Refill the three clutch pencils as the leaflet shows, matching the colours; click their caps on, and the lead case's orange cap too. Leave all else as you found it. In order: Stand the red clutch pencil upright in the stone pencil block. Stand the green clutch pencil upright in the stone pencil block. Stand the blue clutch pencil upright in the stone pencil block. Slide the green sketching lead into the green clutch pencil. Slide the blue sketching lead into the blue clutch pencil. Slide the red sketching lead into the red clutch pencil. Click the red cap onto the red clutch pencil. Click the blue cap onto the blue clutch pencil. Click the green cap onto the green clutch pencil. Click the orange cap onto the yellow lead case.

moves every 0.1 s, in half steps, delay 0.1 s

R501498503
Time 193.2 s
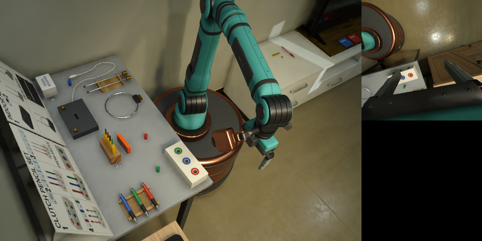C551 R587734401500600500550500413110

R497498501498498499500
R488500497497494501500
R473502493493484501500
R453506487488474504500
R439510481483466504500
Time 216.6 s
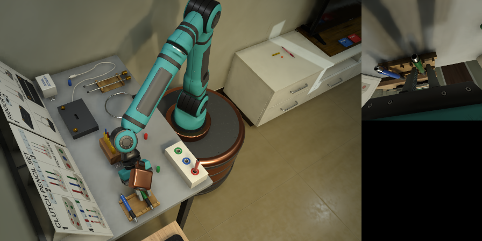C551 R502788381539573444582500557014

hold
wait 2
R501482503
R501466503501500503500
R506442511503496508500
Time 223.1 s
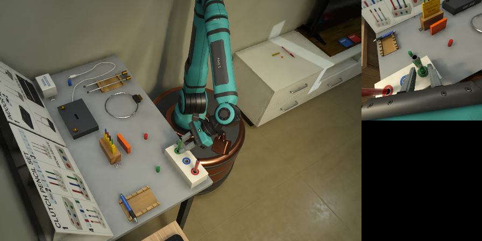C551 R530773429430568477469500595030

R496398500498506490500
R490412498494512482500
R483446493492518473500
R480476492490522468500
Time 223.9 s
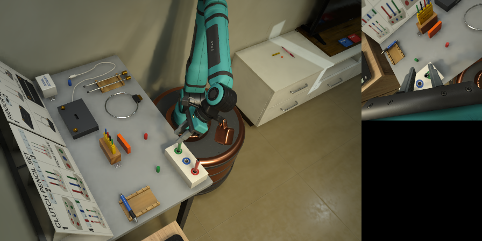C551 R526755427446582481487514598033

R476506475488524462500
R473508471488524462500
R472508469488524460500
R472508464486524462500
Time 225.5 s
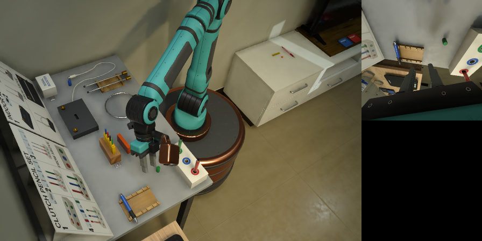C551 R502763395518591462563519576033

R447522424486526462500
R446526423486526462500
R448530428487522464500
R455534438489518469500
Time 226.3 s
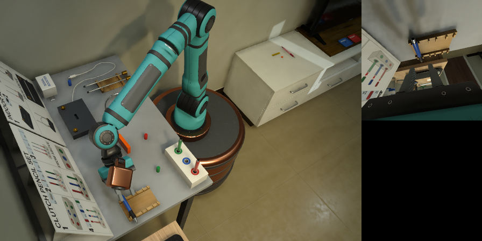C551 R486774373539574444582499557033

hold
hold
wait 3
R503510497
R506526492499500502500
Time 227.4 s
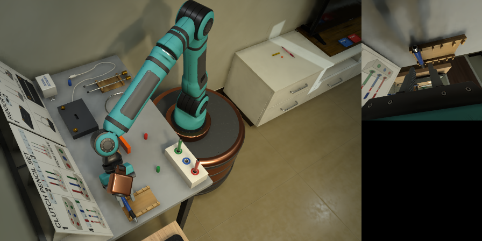C551 R487782371538574444583500556033

R502524501
hold
hold
hold
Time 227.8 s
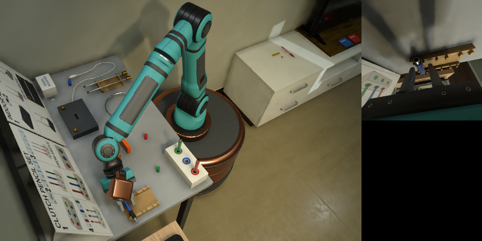C551 R487788371538573444583500556033

R499496502500502500467
hold
hold
R501498503
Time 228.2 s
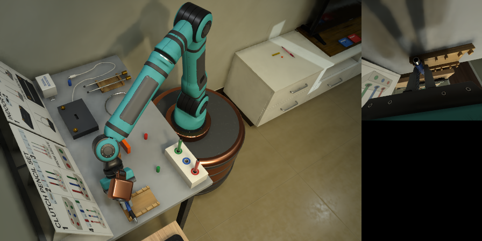C551 R487788371537574444583500555013

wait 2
R501484503
R503466503499498502500
R509444510500494506500
R517430516501490513500
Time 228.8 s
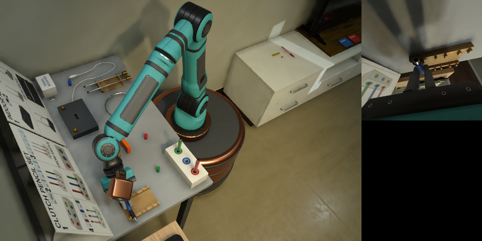C551 R487786371537574444583500555013

R529432523503484523500
R538440529505478530500
R544452536505474535500
R545456536504472536500
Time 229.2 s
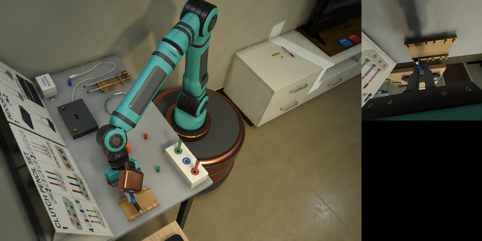C551 R491775374533579448578509563013

R545460538504472536500
R545464538506472537500
R543468537506474537500
R543472537506474537500
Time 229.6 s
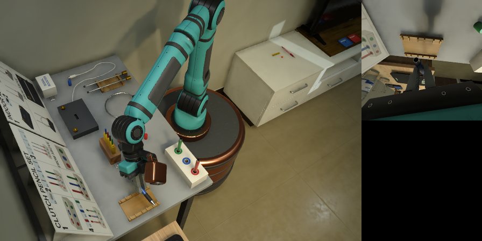C551 R499769380523586455562522575013

R541474537504474536500
R540478539505472535500
R540478539505472535500
R540480539506474537500
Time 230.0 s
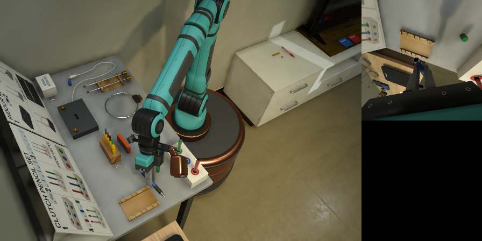C551 R506765386509592461544531584013

R540480539506474537500
R538482538506474537500
R538480538504472536500
R538482538504474536500
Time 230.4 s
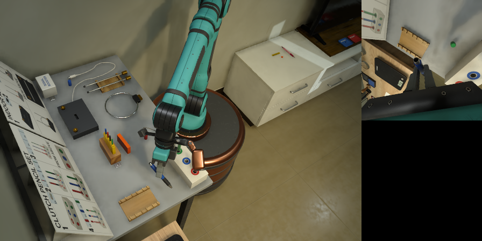C551 R513762392495594465522535591013

R538482540505474535500
R538482540507474535500
R536484539507474535500
R536484539506474537500
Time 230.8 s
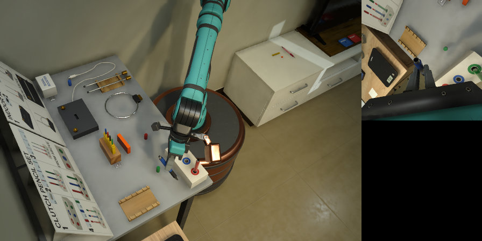C551 R520759398480592466499534594013

R536484539504474536500
R536484539504472536500
R536484539504472536500
R536484539507472535500
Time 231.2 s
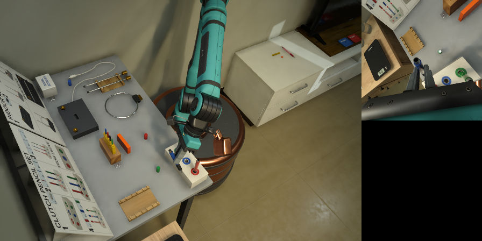C551 R526757404465587465476528593013

R534484538507474535500
R534486538507474535500
R534486538504474536500
R533490540504474536500
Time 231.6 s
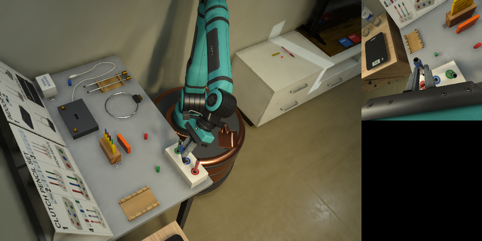C551 R532755410453580462456517588013

R530498537503476534500
R528512531504478528500
R519524521503486519500
R511530511
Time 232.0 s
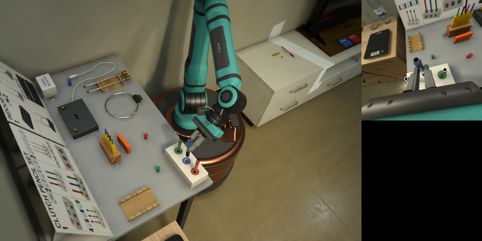C551 R537754416444570456441504581013

R505524504
hold
R501502503
hold
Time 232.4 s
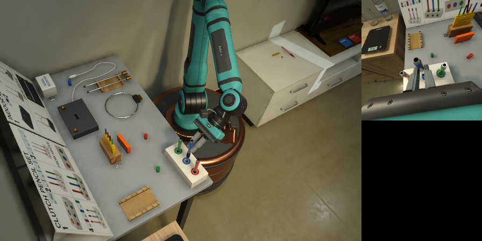C551 R538759417442568455439500579013

hold
hold
hold
R499508502499500502500
R498520504
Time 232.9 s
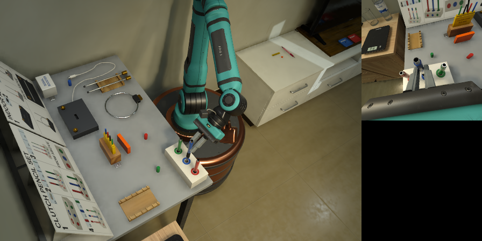C551 R538759418442568455439501579013

R500534504501500503500
R501542503
R502544501
R502544501
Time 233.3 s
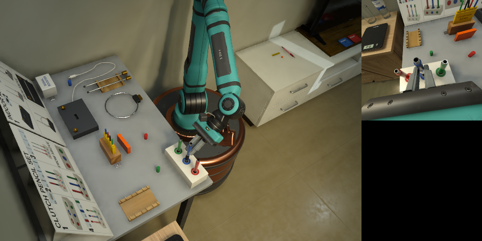C551 R538765418441567455439500579013

R501538503
R501532503
R501520503
hold
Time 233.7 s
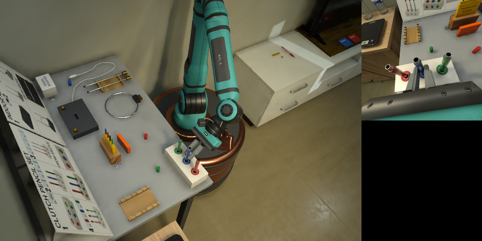C551 R538772418441567455439500579013

hold
hold
R501498503500500500517
hold
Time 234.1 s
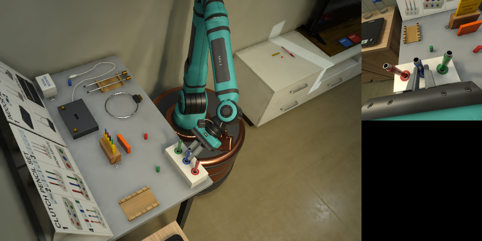C551 R538773418441568455439500579015

hold
hold
hold
hold
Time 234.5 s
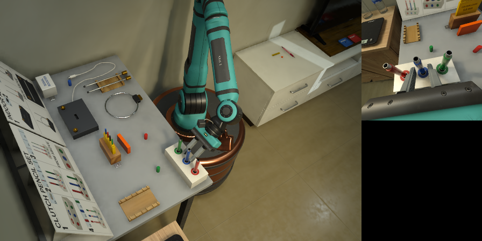C551 R538773418441568455439500579030

hold
hold
hold
hold
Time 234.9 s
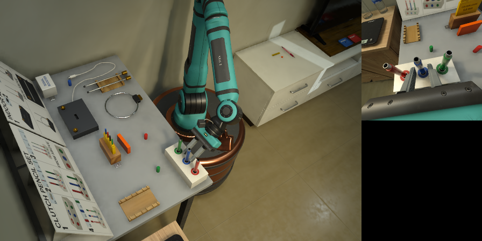C551 R538773418441568455439500579030

R499484502
R499464502
R501430503
R500406500498502499500
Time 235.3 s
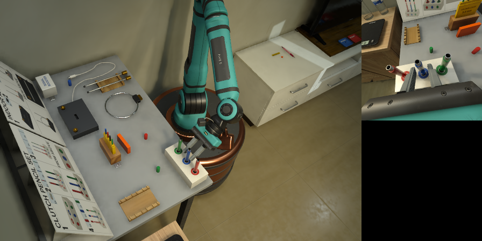C551 R538769418441568455439499579030

R492402494492510494500
R478416486486520488500
R467440480479528483500
R464458476476532479500
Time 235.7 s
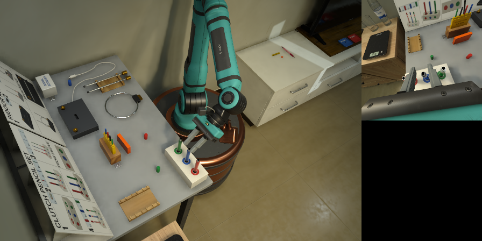C551 R536754416442568456445507583030

R464470476476534479500
R464476476476534479500
R465478479476534479500
R465480481476534479479
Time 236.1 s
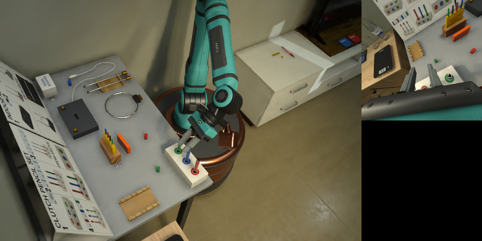C551 R529749412442569458465525590030

R463480485476534479500
R463484485476534479500
R462486486475534481500
R463488489475534481500
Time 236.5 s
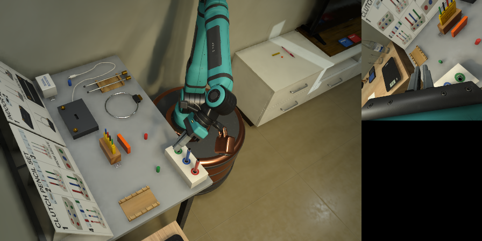C551 R523746409442571460488541590008

R463488491475534481500
R463490491475534481500
R462490493475536481500
R464490493475536481500
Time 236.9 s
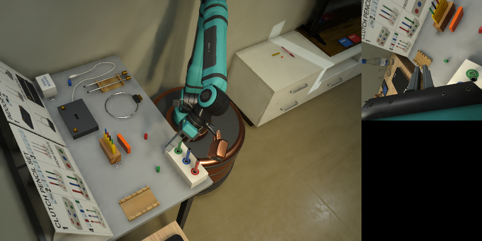C551 R516745407442572462512554583008

R463492495475536481500
R462494497475534481500
R461494499475534481500
R463494500475534481500
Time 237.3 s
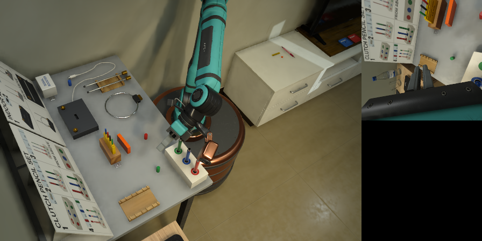C551 R509744406443573463536563569008

R463494500475534481500
R464494502475534481500
R464494504475536483500
R465496505475536483500
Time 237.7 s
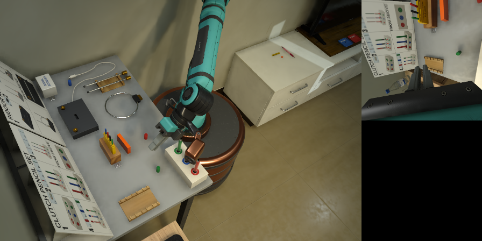C551 R503744406444575464556566550008

R465496507476536484500
R466498508476534484500
R468496510475536483500
R467498512475536483500
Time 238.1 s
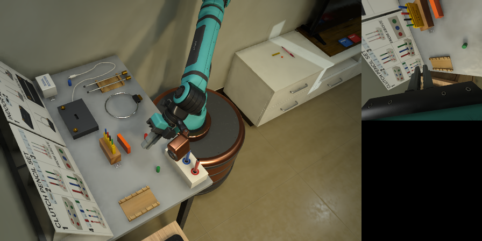C551 R496743407444575465571565526008

R466496514475536483500
R466498514476536484500
R468498515476536484500
R469500517476536484500
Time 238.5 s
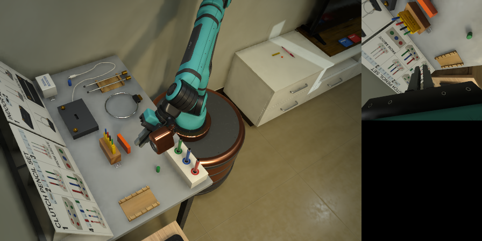C551 R491743409444576466581559500008

R471500518475536483500
R470500520475536483500
R470500520475536483500
R469500522476536485500
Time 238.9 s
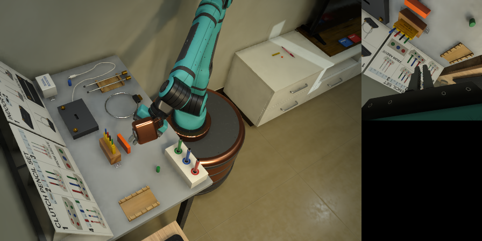C551 R485744411445577467583548473008

R471502523476536485500
R473504523476536485500
R475504524476536485500
R475506524476536485500
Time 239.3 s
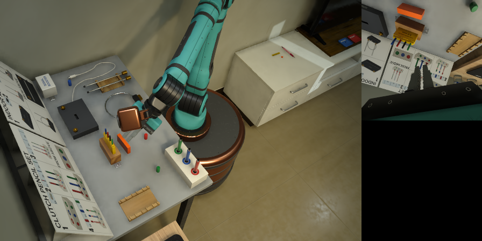C551 R480745415445577467579535449008

R476506527476536485500
R477508529474536485500
R479508530474536485500
R478508532476536485500
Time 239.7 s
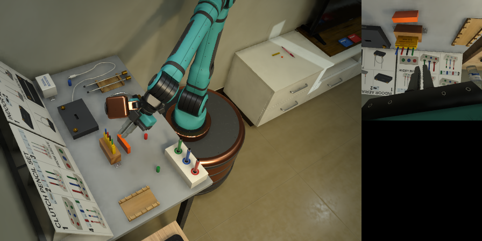C551 R476746420445577468568519429008

R478512528478534486500
R477514525479530487500
R479522513485522489500
R482524506492512494500
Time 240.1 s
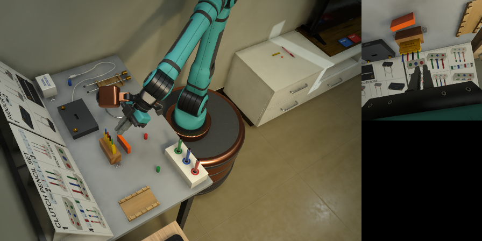C551 R472749424445577468553502415008

R489520500
hold
hold
hold
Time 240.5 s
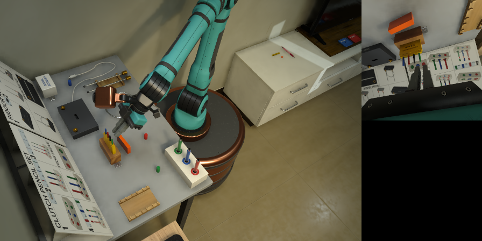C551 R470752424445577468550500413008

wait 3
R499502502500498500500
R496506500500496500500
R494512500500494500500
R492516499500492500500
R492516499500490500500
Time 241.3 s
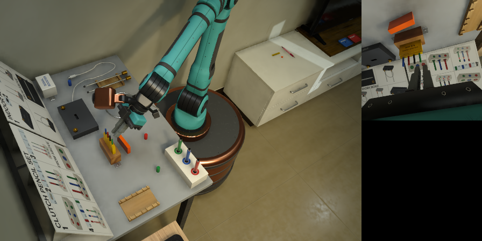C551 R469753424446577467552500414008

R492514499
R493514497
R493518495500498500500
R492522494
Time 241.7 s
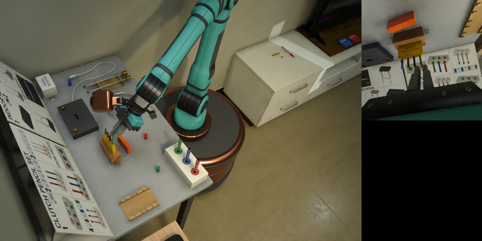C551 R468756423447577465555500417008

R492522494
R493514497
hold
hold
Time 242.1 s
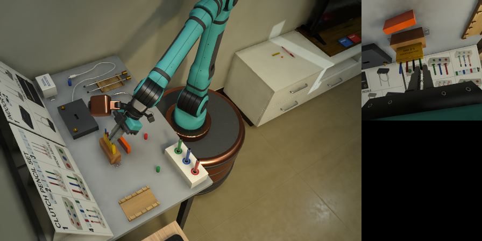C551 R466760422448577465556500417008

hold
R502498501500500500492
hold
hold
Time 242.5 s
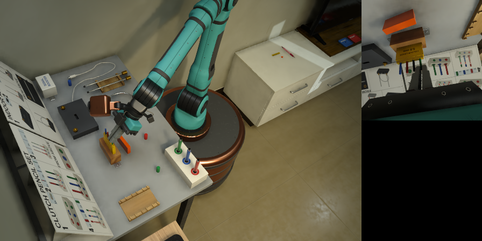C551 R466760422448577465556500417004

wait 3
R501482503
R501466503
R501436503
R502414501
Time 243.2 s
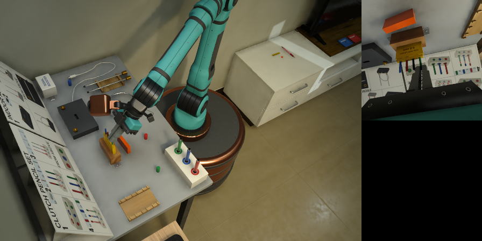C551 R466758422448577465556500417004

R502396501
R502390501
R502388501
R508392501
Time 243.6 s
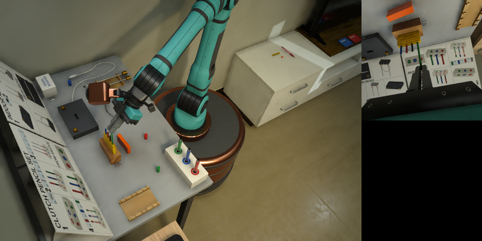C551 R466743422448578465556500417004

R541408500499494502500
R578428500499486502500
R612450501499480502500
R628468504500476500500
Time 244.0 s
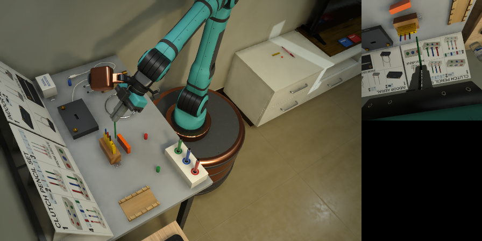C551 R471726422448577463558501419004

R636482507499474497500
R637490510499474497500
R639492515499474497500
R638496519501474498500
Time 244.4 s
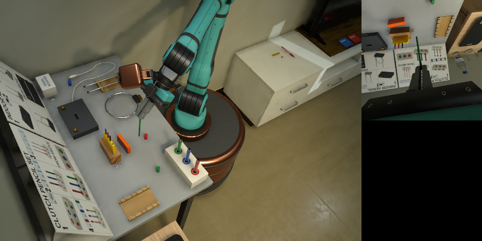C551 R494722422453577456569501428004

R637500525501472498500
R634502528501472498500
R617510527501476498500
R597518523501480498500
